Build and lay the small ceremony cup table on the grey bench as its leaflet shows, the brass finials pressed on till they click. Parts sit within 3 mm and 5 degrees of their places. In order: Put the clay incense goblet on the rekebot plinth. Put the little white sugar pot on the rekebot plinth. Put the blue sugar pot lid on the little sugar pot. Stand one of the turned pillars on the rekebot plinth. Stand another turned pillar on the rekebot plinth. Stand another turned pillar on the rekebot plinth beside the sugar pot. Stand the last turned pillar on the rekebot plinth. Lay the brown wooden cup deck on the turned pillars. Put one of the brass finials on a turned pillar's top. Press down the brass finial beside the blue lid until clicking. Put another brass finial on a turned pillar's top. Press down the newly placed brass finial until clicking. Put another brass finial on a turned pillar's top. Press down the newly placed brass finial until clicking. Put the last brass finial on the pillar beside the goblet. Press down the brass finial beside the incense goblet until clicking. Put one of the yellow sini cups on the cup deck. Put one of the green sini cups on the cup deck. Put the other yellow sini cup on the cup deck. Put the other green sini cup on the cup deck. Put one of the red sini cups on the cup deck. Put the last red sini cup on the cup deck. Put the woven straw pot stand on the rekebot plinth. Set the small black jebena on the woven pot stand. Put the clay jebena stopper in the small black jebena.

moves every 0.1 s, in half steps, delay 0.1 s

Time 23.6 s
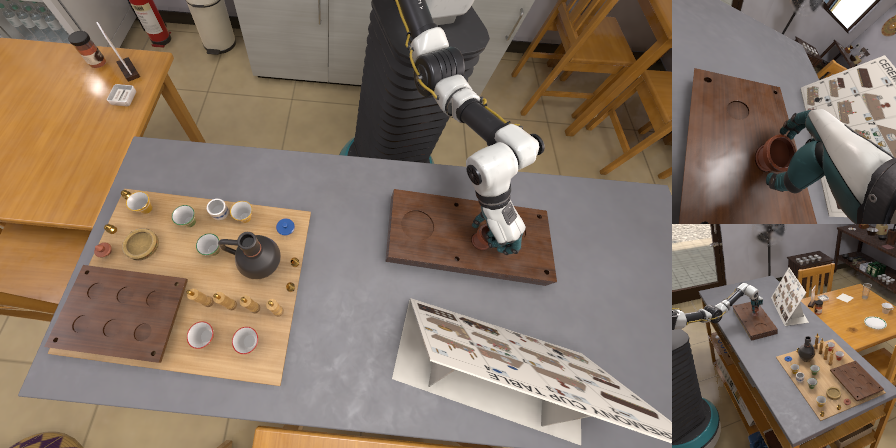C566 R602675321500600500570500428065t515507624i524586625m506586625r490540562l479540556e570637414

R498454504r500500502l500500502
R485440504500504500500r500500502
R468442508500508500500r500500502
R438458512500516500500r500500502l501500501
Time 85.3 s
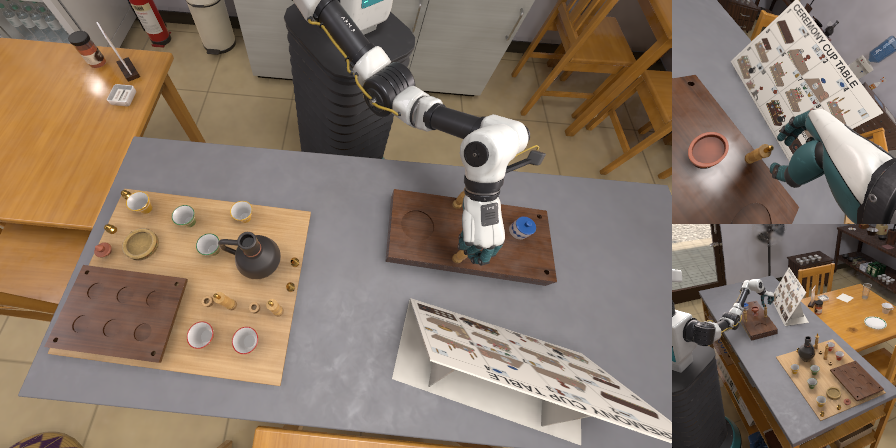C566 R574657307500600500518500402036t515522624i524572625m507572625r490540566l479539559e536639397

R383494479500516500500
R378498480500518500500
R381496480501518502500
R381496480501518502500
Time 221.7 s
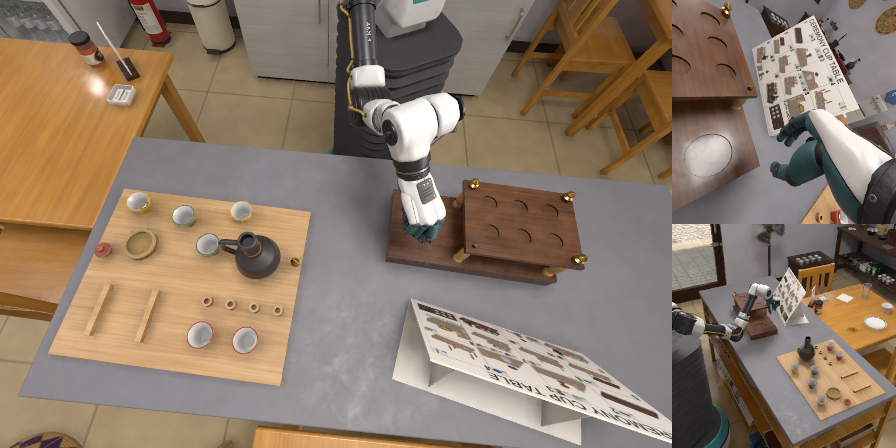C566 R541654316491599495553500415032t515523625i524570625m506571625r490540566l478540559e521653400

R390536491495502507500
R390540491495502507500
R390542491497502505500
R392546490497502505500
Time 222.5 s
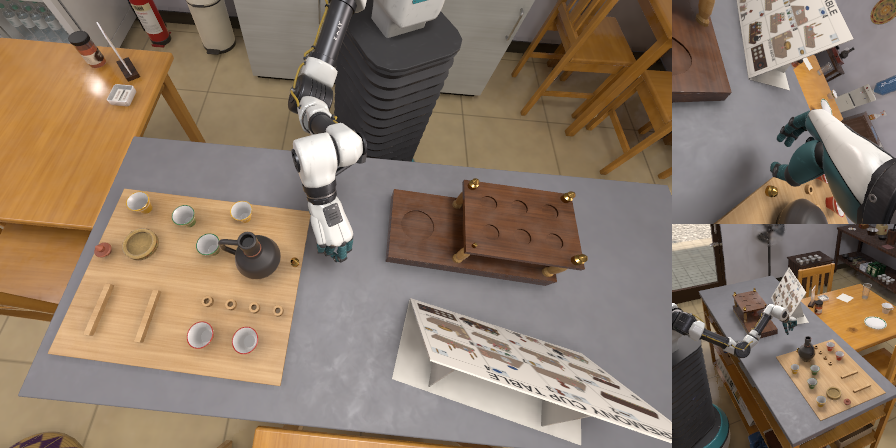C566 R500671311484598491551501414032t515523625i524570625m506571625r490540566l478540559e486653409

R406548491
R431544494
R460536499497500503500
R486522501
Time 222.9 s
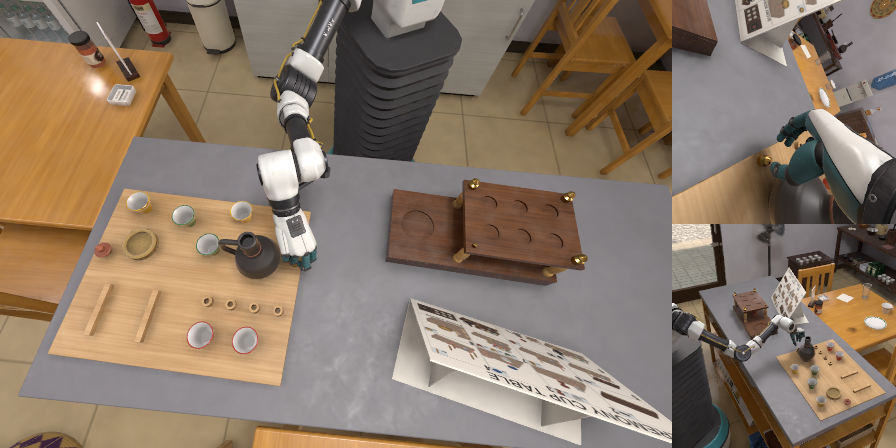C566 R483681309482598489550500414032t515523625i524570625m506571625r490540566l478540559e480651412

hold
hold
hold
R503510503
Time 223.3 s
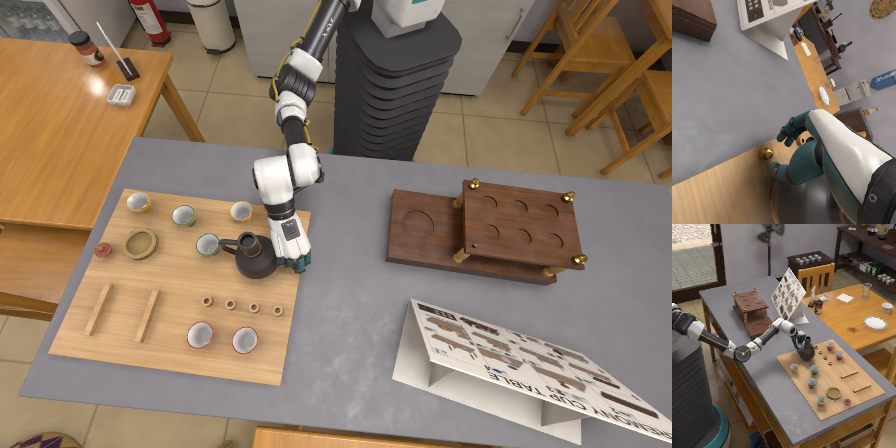C566 R482684309481597488551500414032t515523625i524570625m506571625r490540566l478540559e480652413

R501526502
R501538502
R501538502
R501532504
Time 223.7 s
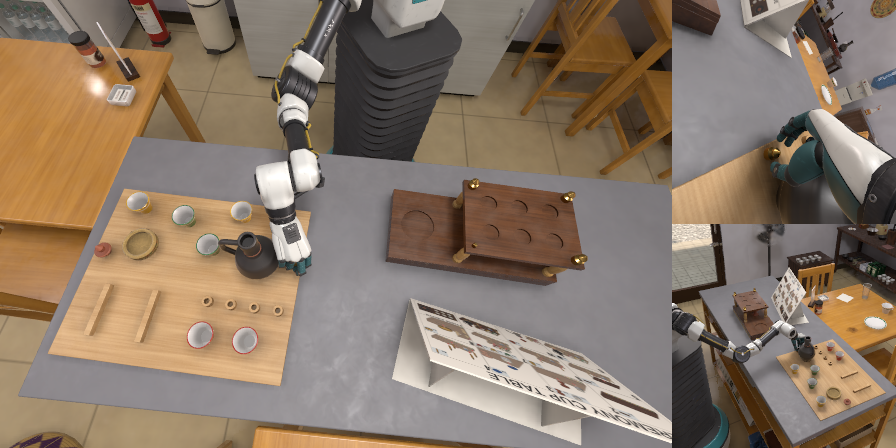C566 R482691309481597488551500414032t515523625i524570625m506571625r490540566l478540559e481654413

R501524504
hold
R503502503
hold
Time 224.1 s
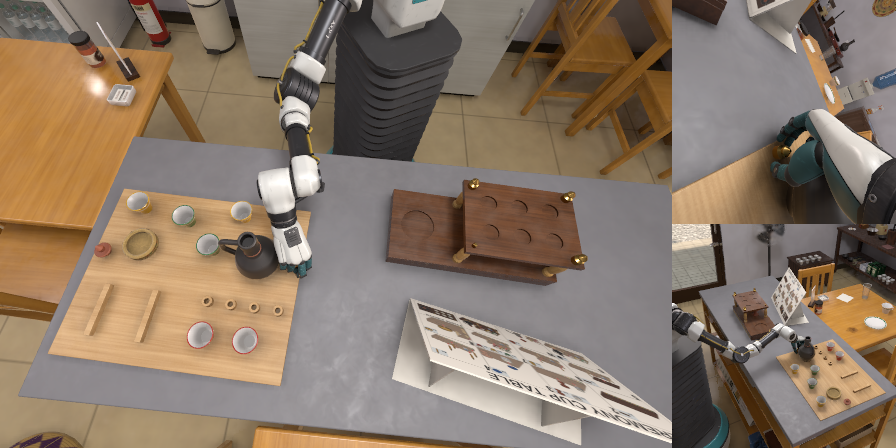C566 R482694309481597488551500414032t515523625i524570625m506571625r490540566l478540559e482655414

hold
Rt500506500i500495500m500495500
R500496503
Rt500506500i500499500m500495500
Rt500505500m500495500
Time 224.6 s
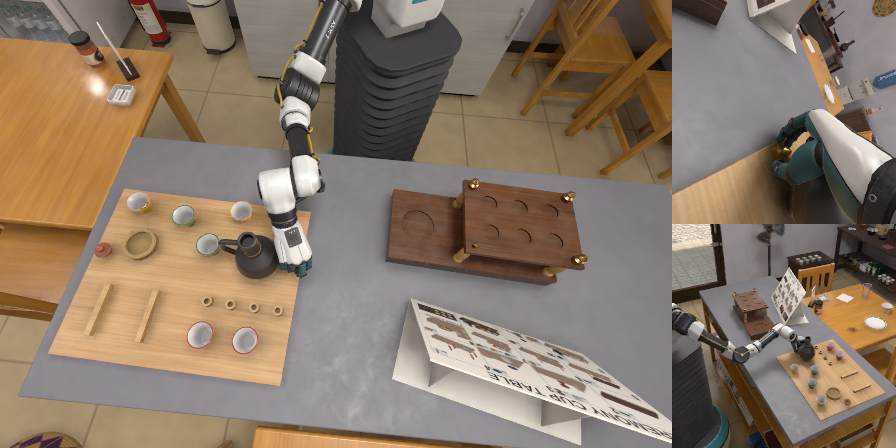C566 R483694309481597488551500414024t515528625i524568626m506566625r490540566l478540559e482655414

Rt500505500m500495500
Rt500505500m500495500
Rt500502499i499498499m500499499
Rt501509497i499494499m500496498r500500499l501500499
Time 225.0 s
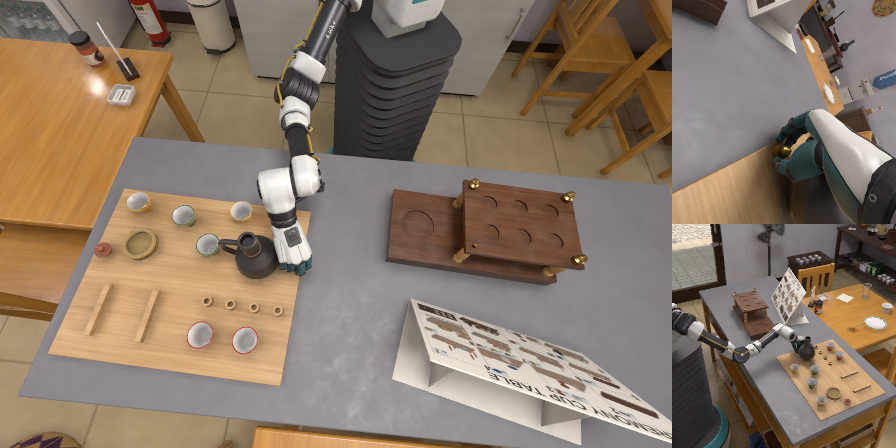C566 R482694309481597488551500414019t515531625i524568626m506563626r490540566l478540559e482655414

Rt502517494i499491498m500492496r500500497l501500497
Rt502521492i499490497m500489495
Rt500518493i499492498m499488495r500500497
Rr500500497l500500498
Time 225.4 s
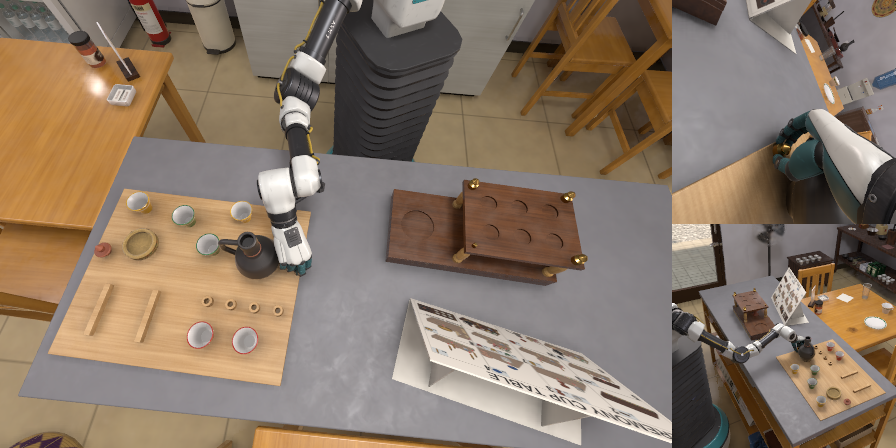C566 R482694309481597488551500414013t516535623i524564625m507563625r490540563l479540557e482655414

R508486504l500500498
R518470503r500500497l500501498
R544452503r500501497l501501498
R574442502
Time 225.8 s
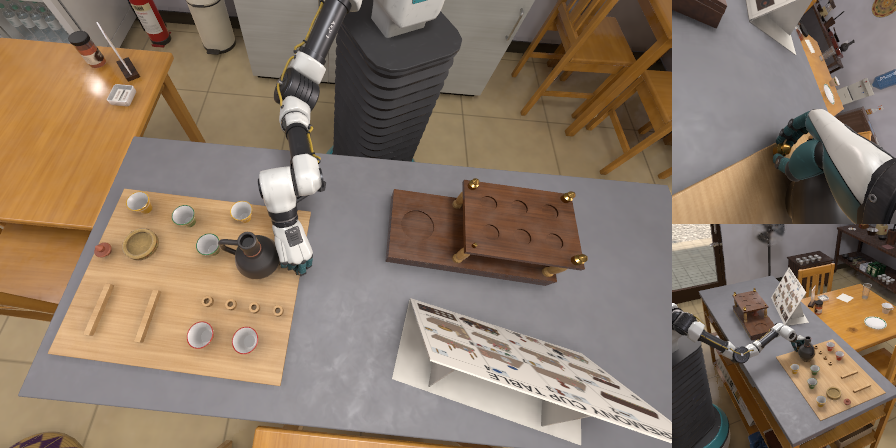C566 R484691309481597488551500414013t516535623i523564625m505562625r490540560l479540554e483655413

R598438503500498500500t499517494r500501498l500501498
R608438503
R609438505500498500500
R609440505500498500500t499517494m500488495r500501499l500501499
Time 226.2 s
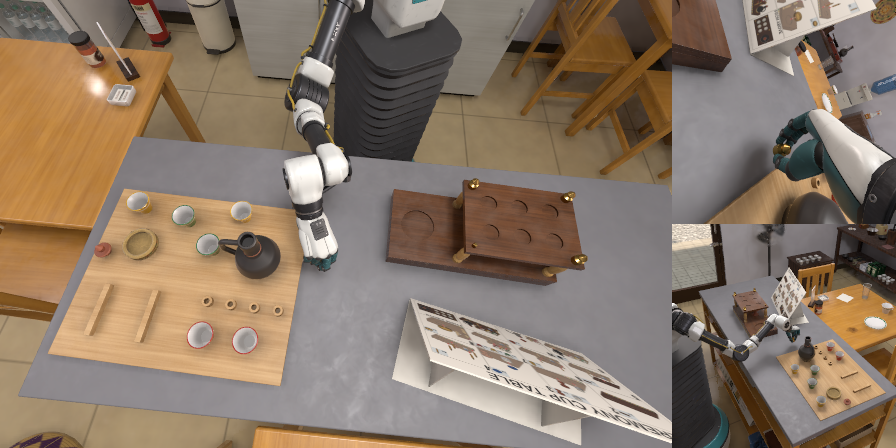C566 R505679309481597488551500414013t516535623i523564625m505562625r490541558l478541552e494658409

R609440505500498500500
R611442503500498500500
R612444502500498500500r499501499
R613448504500496500500
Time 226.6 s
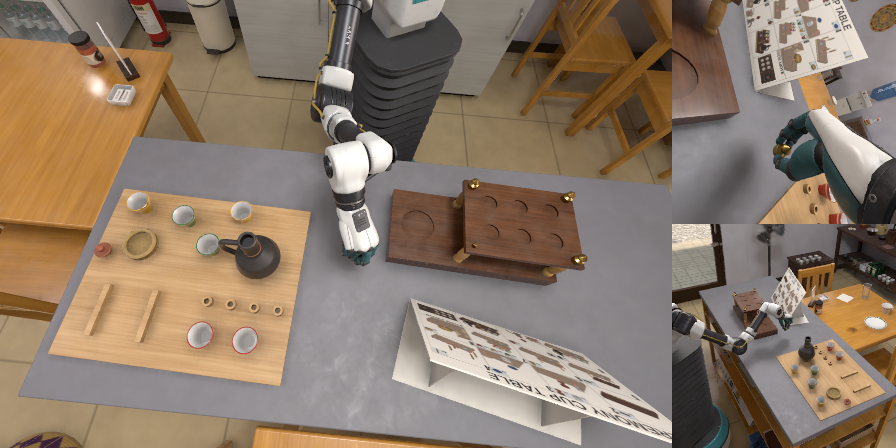C566 R524670309481597488552500415013t515535624i523563625m505562625r490542557l478542551e513658404

R615452505
R615456505
R616460504500498500500
R616462504
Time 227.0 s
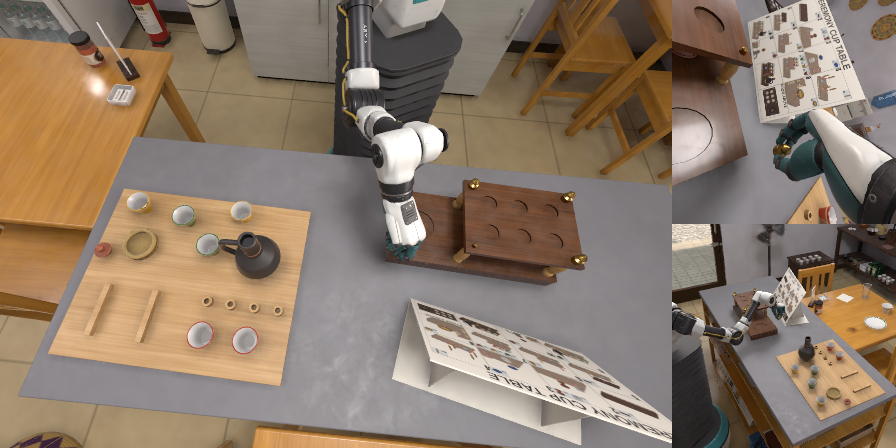C566 R546661310481597488554500416013t515535624i523563625m506562625r490542556l478542551e533654401

R619464504500496500500
R619466504
R619466504
R613468504498498501500t498517494i499494498
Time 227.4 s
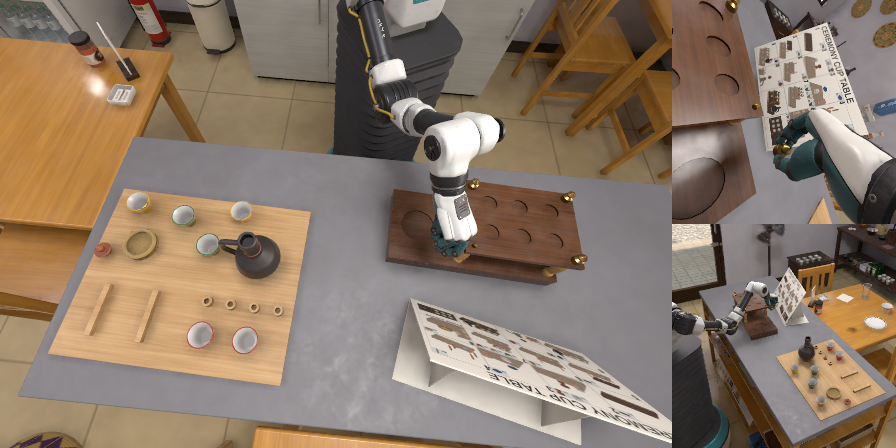C566 R572654310481597488555500417013t515535624i523563625m506562625r490542556l478542551e551645402

R593480504
R561502505
R529514505
R510510502
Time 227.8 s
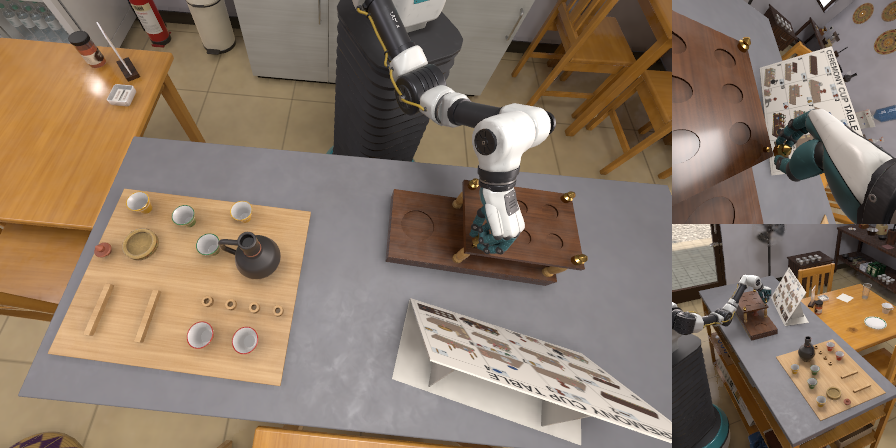C566 R585653310481597487556500417013t513535624i523563624m506562625r490542556l478542551e559641403

hold
hold
hold
R500506503
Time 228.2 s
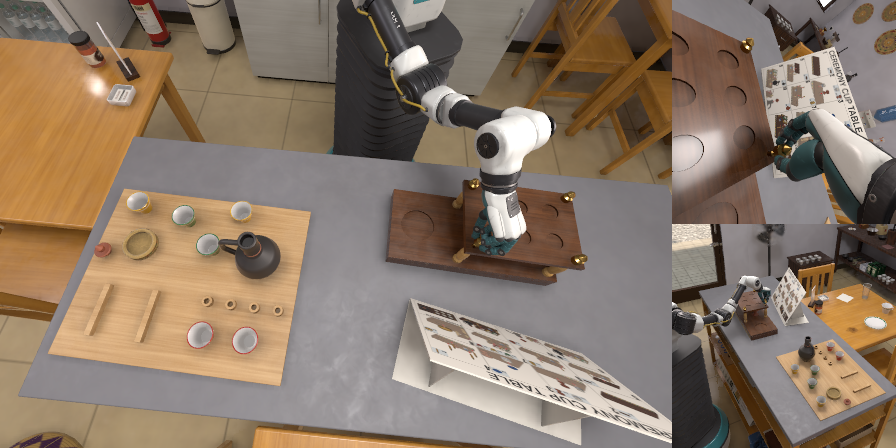C566 R586654310481597487556500417013t513535624i523563624m506562625r490542556l478542551e559641403

R498518504
R497524503t501517494i500495499m500487494
R498520504
R500510503
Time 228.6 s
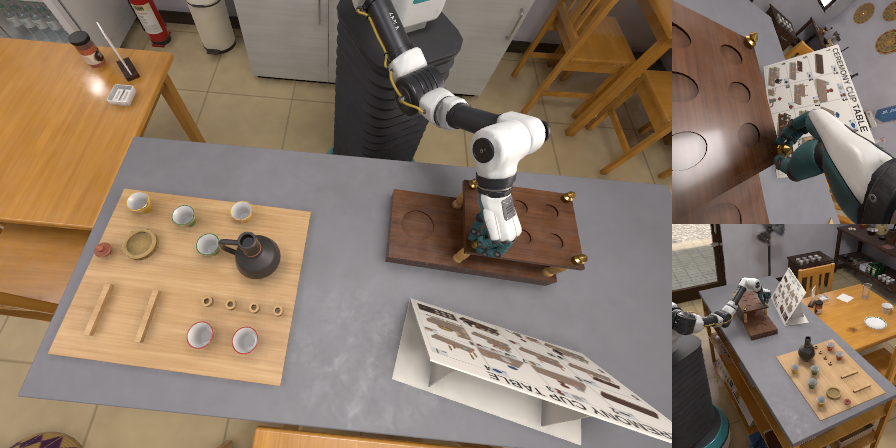C566 R585659310481597487556500417013t513535624i524563625m506562625r490542556l478542551e559643404

hold
hold
Rt501513496i499497499m500490496
Rt500504499i500499500m500497499
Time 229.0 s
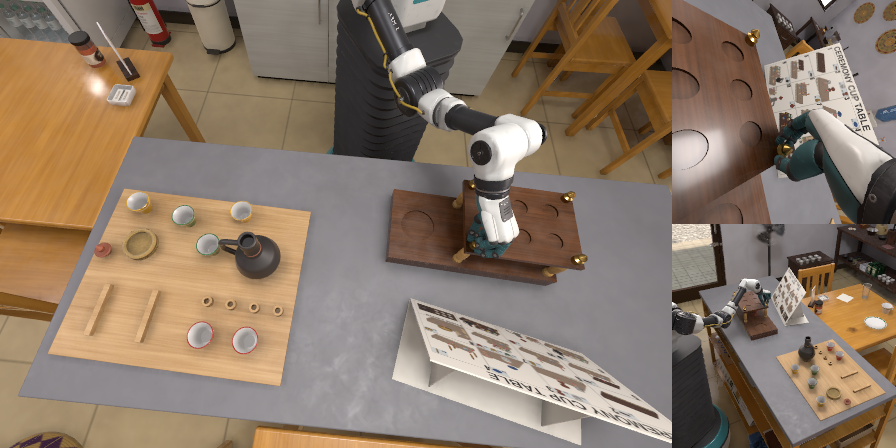C566 R585660310481597487556500417013t514534624i524563625m506562625r490542556l478542551e559644404

Rt500499500i500501500m500501500
Rt500497500i500503500m500503500
Rt500496500i500505500m500505500
Rt501491500i500508500m500507500r500500503l501498503
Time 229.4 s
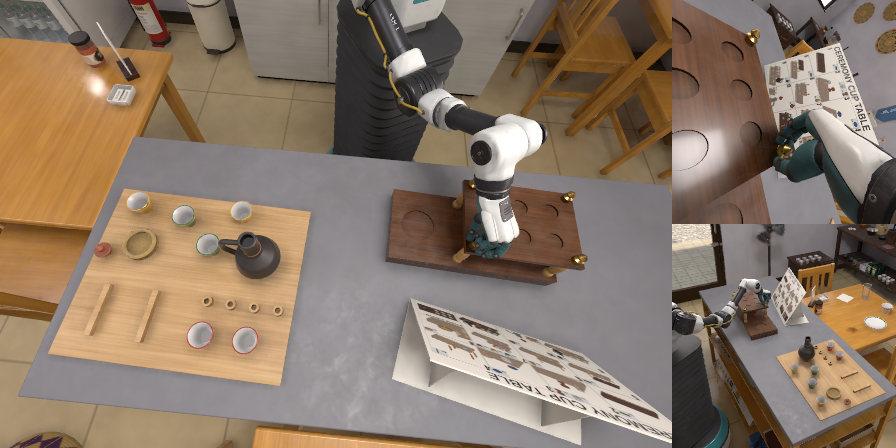C566 R585660310481597487556500417020t514531624i524566625m506566625r490542556l478542551e559644404

Ri500504500m500505500r500499504l500499503
Rt501495500r500500505l500499504
R501496504500500497500r500499505l500499502
R500488503503500495500r500500503l501498504
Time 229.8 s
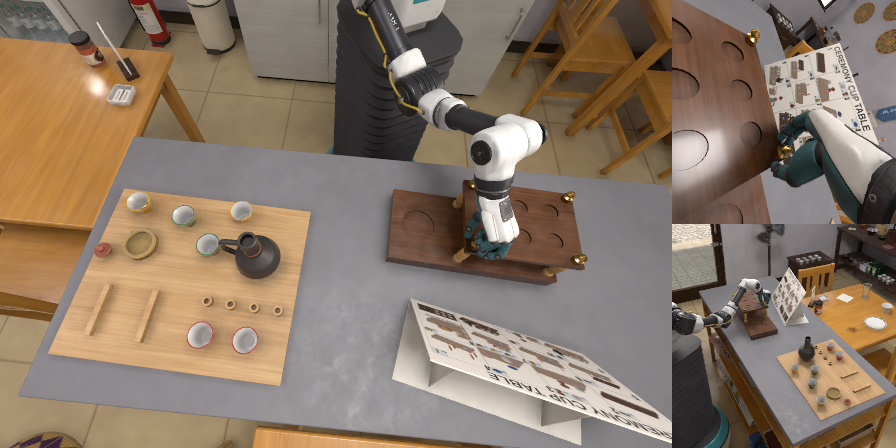C566 R585660310482597487556500417032t515524624i524570625m506571625r490542562l478541555e559644404

R498478501507500489500r500500502
R497462500512500483500r500500502l501499503
R497456500515500477500
R502456490515500477500
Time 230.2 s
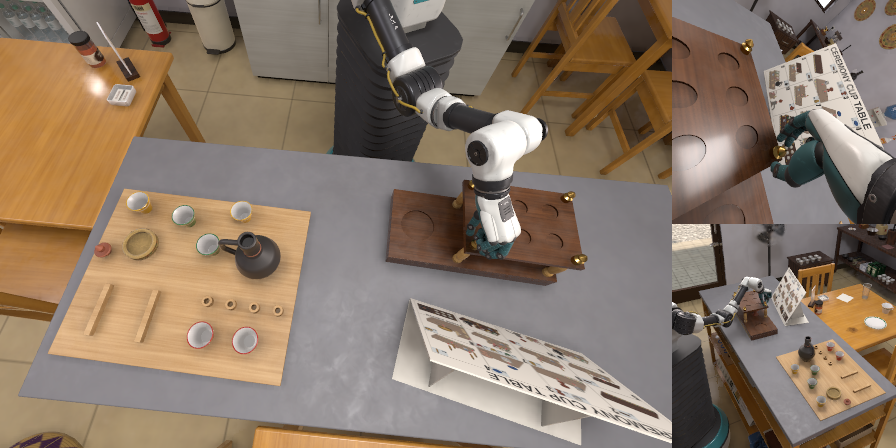C566 R585654310492599494556500417032t515523624i524570625m506571625r490541565l479539559e556640401

R510468484512500483500r500499501l500500501
R517482476507500489500
R518492475
R512496483
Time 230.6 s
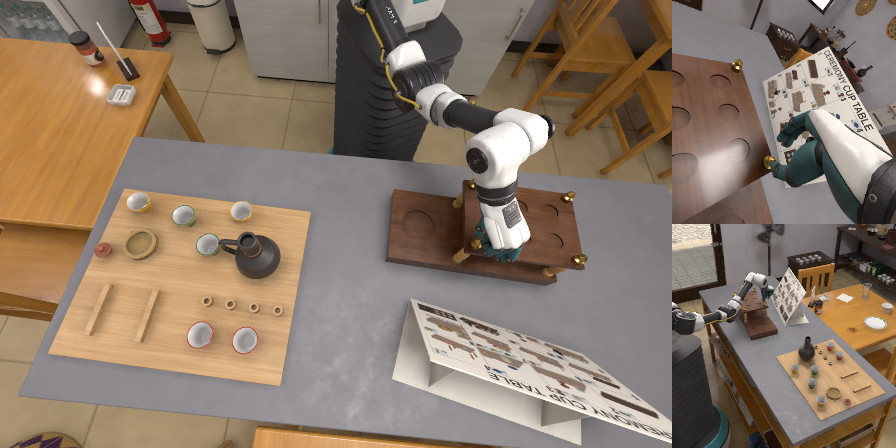C566 R588651305500600500556500417032t515523624i524570625m506571625r490540566l478539560e555631396

R506496495
hold
hold
R501502504
R501508504
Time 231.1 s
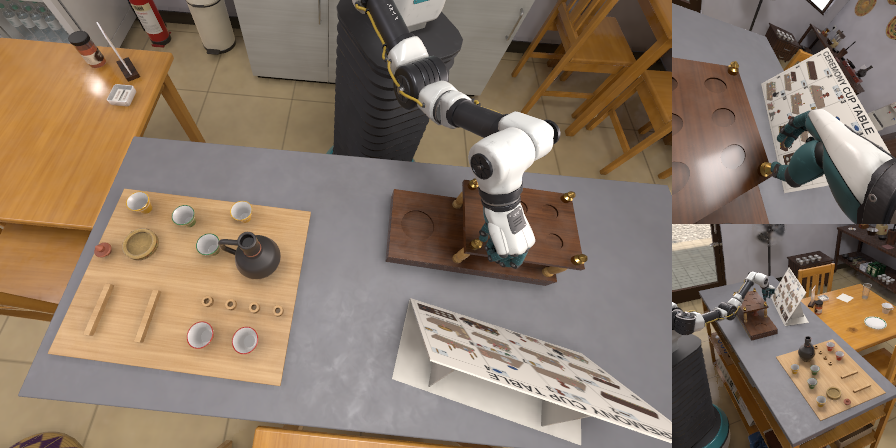C566 R588651304500600500556500417032t515523624i524570625m506571625r490540566l478539560e555629396

R501514502
R501516502
R500522503
R501530504
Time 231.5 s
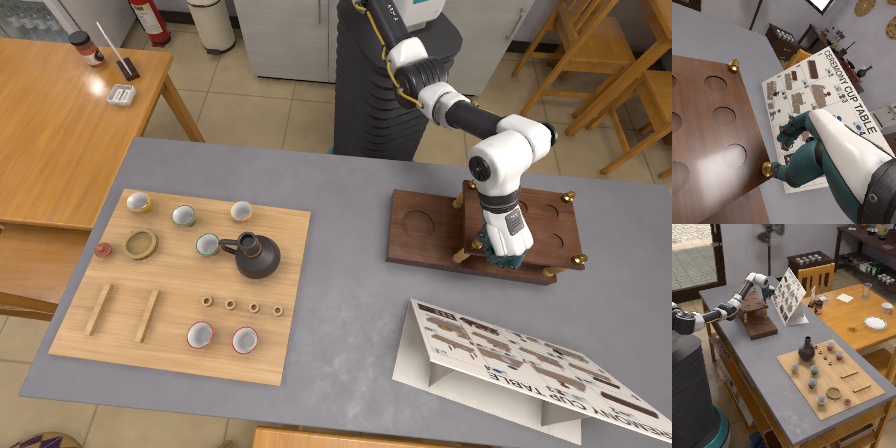C566 R588652304500600499556499417032t514523624i524570625m506571625r490540566l478539560e555630396

R500530503t501500501
hold
hold
hold
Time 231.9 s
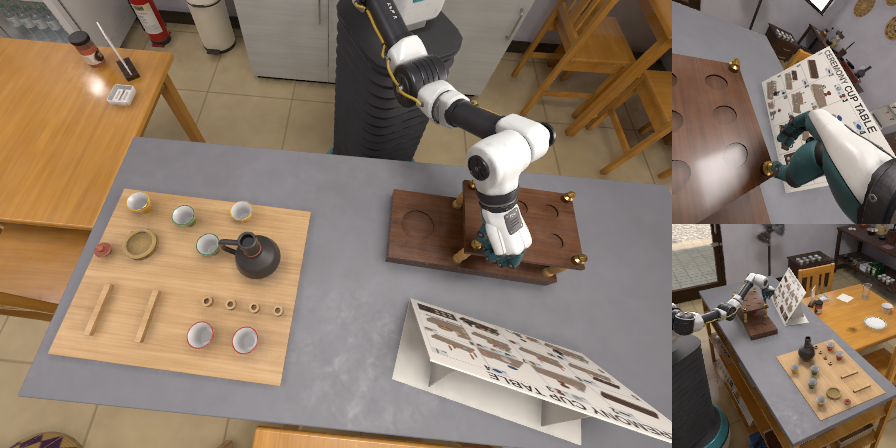C566 R588653305500600499556499417031t514524624i524570625m506571625r490540566l478539560e555630396

R501508502t502491501i500507501m500507500
R500488503t502479501i500516501m500516500
R488470504500504500500t502476500i500515500
R472460510499512498500t501481499
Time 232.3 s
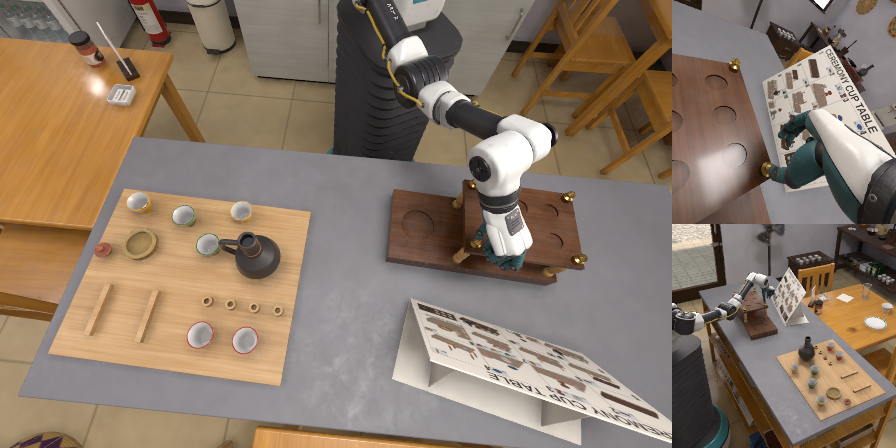C566 R588651304500600500555501417062t516507625i524583626m506584625r490540566l478539560e555629396

R445470521499524498500t499498500
R425494527500532500500t499505500
R410510529500538500500t499506500
R405514525500540500500
